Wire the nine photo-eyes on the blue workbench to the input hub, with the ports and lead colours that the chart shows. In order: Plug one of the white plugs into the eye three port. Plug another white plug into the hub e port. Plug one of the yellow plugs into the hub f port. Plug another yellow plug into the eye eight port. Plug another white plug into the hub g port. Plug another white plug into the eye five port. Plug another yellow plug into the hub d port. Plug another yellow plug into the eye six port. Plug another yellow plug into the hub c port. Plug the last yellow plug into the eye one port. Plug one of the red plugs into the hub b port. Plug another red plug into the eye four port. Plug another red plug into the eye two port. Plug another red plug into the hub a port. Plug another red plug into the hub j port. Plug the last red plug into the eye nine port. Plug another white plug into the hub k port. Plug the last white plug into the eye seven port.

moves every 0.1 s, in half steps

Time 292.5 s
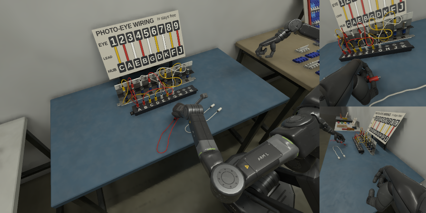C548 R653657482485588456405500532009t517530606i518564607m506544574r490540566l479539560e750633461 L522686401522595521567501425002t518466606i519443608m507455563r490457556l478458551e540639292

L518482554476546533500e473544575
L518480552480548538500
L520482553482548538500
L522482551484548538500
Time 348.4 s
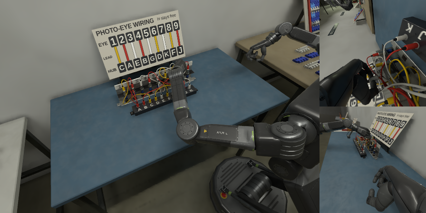C548 R636657474485588456406500533009t517530606i518564607m506544574r490540566l479539560e733633453 L513658472455545577416508447001t519465606i518443607m507455562r490457556l478459551e520652348

L479526528t500487494i503513493
L488514515t500491496i502510495
L496504504t500491496
L500502500500500502500
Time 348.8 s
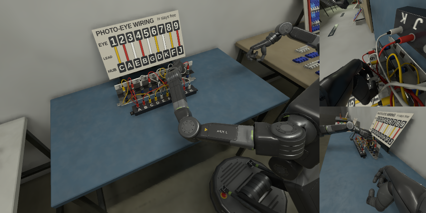C548 R636657474485588456405500533009t517530606i518564607m506544574r490540566l479539560e733633453 L510662476455542579415507448002t518466606i519443608m507455562r490456556l478458550e523655352

hold
hold
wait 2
L498500500499500508500
L498502504498500514500
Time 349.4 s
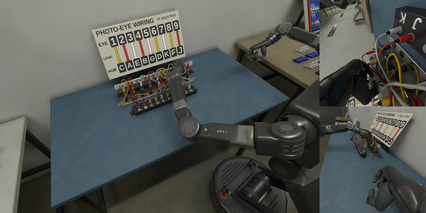C548 R636657474485588456406500533009t517530606i518564607m506544574r490540566l479539560e733633453 L510663477454541579415505448002t518466606i519443608m507455562r490456556l478458550e523655352

L498506504
L500508500
L500506496
L503504494
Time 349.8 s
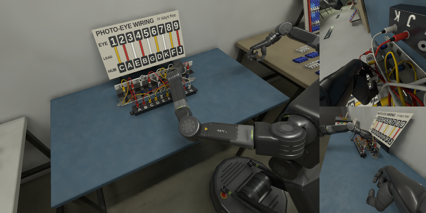C548 R636657474485588456406500533009t517530606i518564607m506544574r490540566l479539560e733633453 L510664477452539579415501448002t518466606i519443608m507455562r490456556l478458550e523655353

L501502492
L501502492
hold
L500502498
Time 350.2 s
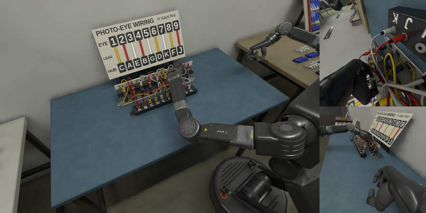C548 R636657474485588456405500533009t517530606i518564607m506544574r490540566l479539560e733633453 L510665476452539579415501448002t518466606i519443608m507455562r490456556l478458550e523656352

L498504498502500498500
L498506498502500496500
L498508498503500494500
L498510498503500494500t501488494i502512493
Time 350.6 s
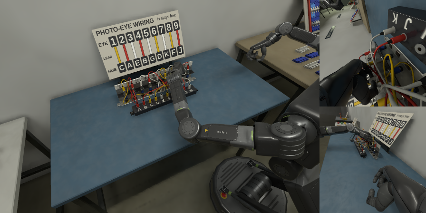C548 R636657474485588456405500533009t517530606i518564607m506544574r490540566l479539560e733633453 L510666477453539579415504448002t518466606i519443608m507455562r490456556l478458550e523657352

L498510498t502486493i503514492
Lt502484491i502516490
Lt502483490i501518489
Lt504481488i504519487
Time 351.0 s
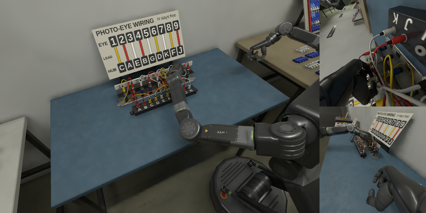C548 R636657474485588456406500533009t517530606i518564607m506544574r490540566l479539560e733633453 L510666477454539580415506448001t517465606i519443608m507455562r490456556l478458550e524658352

Lt504480488i504520487
L496508496500500500500
L496512496502500498500
L496518498503500494500
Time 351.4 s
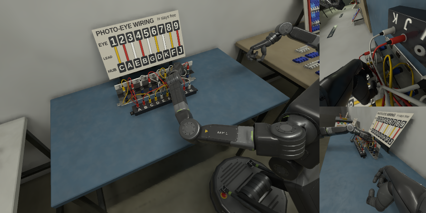C548 R636657474485588456405500533009t517530606i518564607m506544574r490540566l479539560e733633453 L510666477454539580415506448001t517465606i518443608m507455562r490456556l478458550e524658352

L496522498503500492500e504512498
L496524498503500494500
L496528498
L498528498
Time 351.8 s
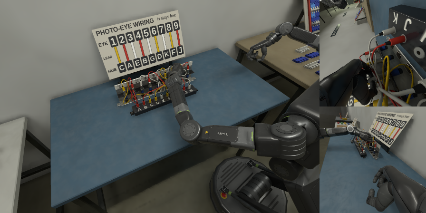C548 R636657474485588456406500533009t517530606i518564607m506544574r490540566l479539560e733633453 L510667477455538581415511448001t516465606i518443608m507455562r490456556l478458550e524660351

hold
hold
L498506498491500509500
L500494498486500517500t504486492i503514491m500501503r500501502l501501502
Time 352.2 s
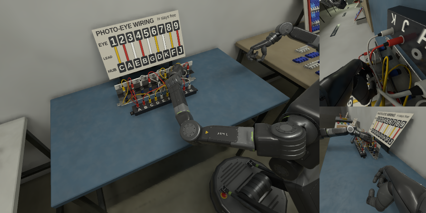C548 R636657474485588456406500533009t517530606i518564607m506544574r490540566l479539560e733633453 L510668477455538581415511448001t515465606i518443608m507455562r490456556l478458550e524659351

L500492498490500515500t503496498i501502497m500502507r500502506l502503504
L500494496t501504502i499494500m500501507r500504507l501502506
Lt500506502i499492500m500500506r500502507l500502507
Lt500506502i499493501m499500506r500501505
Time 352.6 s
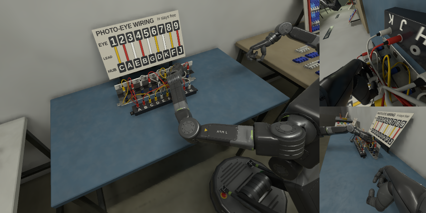C548 R636657474485588456405500533009t517530606i518564607m506544574r490540566l479539560e733633453 L510667476452539578415501447006t518468607i518438608m507457570r490460563l479460557e523656351

L505494491t500504499i499496500
L512492479
L523482460498500498500r500500501
L533470441495498493500
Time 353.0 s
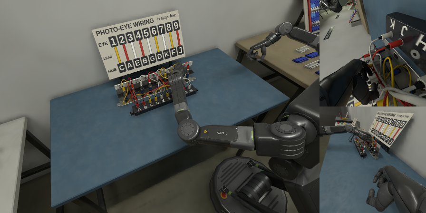C548 R636657474485588456405500533009t517530606i518564607m506544574r490540566l479539560e733633453 L512667474452539578415501447011t518472606i517435608m506457574r490460566l479461559e521656348

L545452423492494485500i500501500
L550444411489488477500t500499500
L545450405484484468500
L532464401479480459500i500501500e481466433
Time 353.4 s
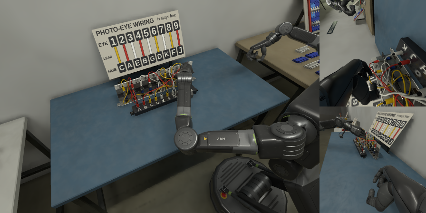C548 R636657474485588456405500533009t517530606i518564607m506544574r490540566l479539560e733633453 L520658459453549573419507442011t518472606i517435608m506457574r490460566l479461559e516650334

L518484399475478453500t500499500
L507496400473476451500
L501506400472474448500
L499506399472474448500
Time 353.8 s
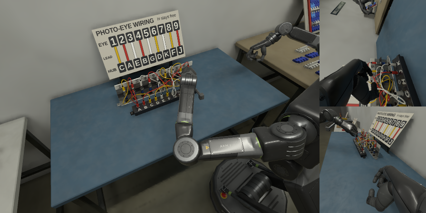C548 R636657474485588456406500533009t517530606i518564607m506544574r490540566l479539560e733633453 L524657436463576553435520427009t518471606i517435608m506457574r490460566l479461559e514645321

L499506399472474448500
L501506400472474448500
L499508399472474448500
L499510399472476448500
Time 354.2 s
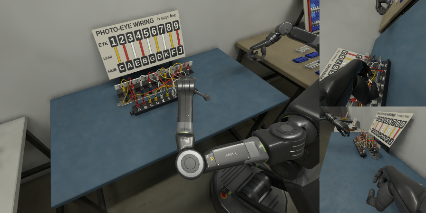C548 R636657474485588456405500533009t517530606i518564607m506544574r490540566l479539560e733633453 L525659416485594532458523412009t518471606i518435608m506457574r490460566l479461559e515642306

L497510399472476448500
L497510399472474448500
L497510399472474448500
L497510399474476449500
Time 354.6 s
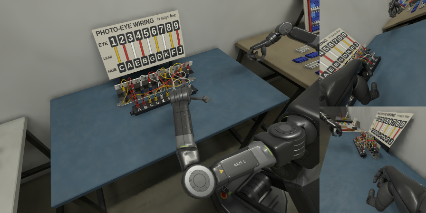C548 R636657474485588456405500533009t517530606i518564607m506544574r490540566l479539560e733633453 L525662395515598514481516403009t518471606i518435608m506457574r490460566l479461559e519637291

L497512403473476451500
L498512409475478455500
L498510431480482465500
L499506454487488476500
